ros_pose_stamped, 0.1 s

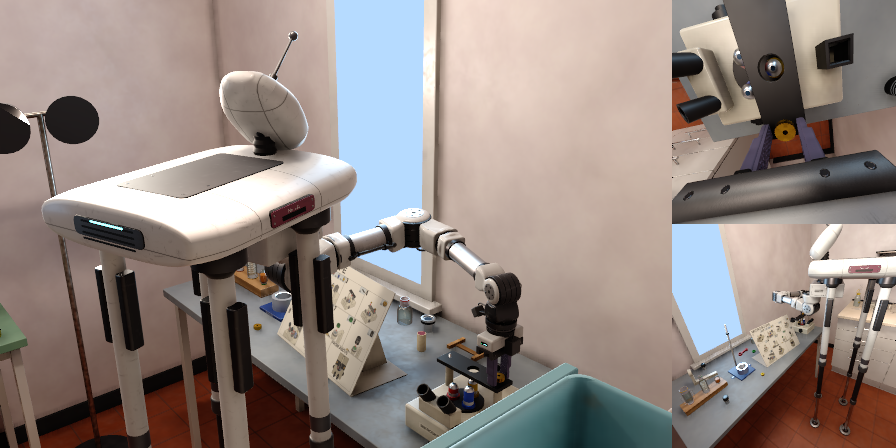R 383 -480 166, 0 -1 -100, 96 -30 0, 35. Base. Camera -938 -944 1026, 78 53 -33, 56 -83 -3
pose: {position: {x: 0.3830, y: -0.4801, z: 0.1658}, orientation: {x: 0.805, y: 0.593, z: -0.001, w: 0.003}}
gripper: {position: 0.0349}
base: {forward: 0.0000, left: 0.0000, turn_left: 0.000}

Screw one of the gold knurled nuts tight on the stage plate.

pose: {position: {x: 0.3833, y: -0.4801, z: 0.1657}, orientation: {x: 0.770, y: 0.638, z: 0.000, w: 0.003}}
gripper: {position: 0.0399}
base: {forward: 0.0001, left: 0.0000, turn_left: 0.000}
